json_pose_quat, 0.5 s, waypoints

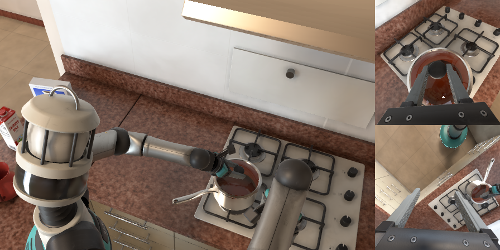R 444 -179 502, 0 0 -100, 0 100 0, 80. L 587 183 187, 71 1 -71, 1 -100 -1, 40. Camera 103 -467 1324, 26 61 -75, 92 -39 1
{"right": {"position": [0.444, -0.179, 0.502], "rotation": [0.000, 0.000, 1.000, 0.000], "gripper": 0.080}, "left": {"position": [0.587, 0.183, 0.187], "rotation": [0.004, -0.923, -0.001, -0.384], "gripper": 0.040}}

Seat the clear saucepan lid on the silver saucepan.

{"left": {"position": [0.585, 0.183, 0.184], "gripper": 0.058}}
